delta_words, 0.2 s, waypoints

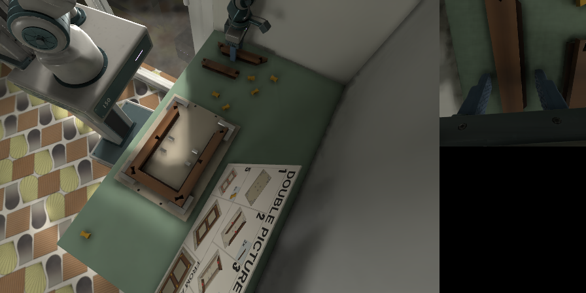R 57 657 601, 0 100 0, -40 0 -92, 54. Base. Camera 1522, -1 94 33, 100 1 0

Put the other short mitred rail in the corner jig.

R down 8 tipaway 0 B500500500
